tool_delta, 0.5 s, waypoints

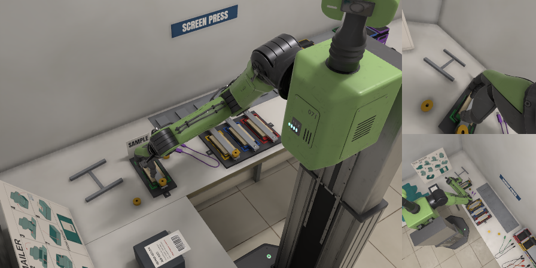R -188 1043 886, 4 100 -3, -67 5 74, 38, tips 15 20 124, 24 73 126, 6 73 125, -10 40 66. Base. Camera 1128, 0 70 71, 100 1 0

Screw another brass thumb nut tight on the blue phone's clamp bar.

R569473502495498434501t500500500i500500500m500499500r500500500 B500500500
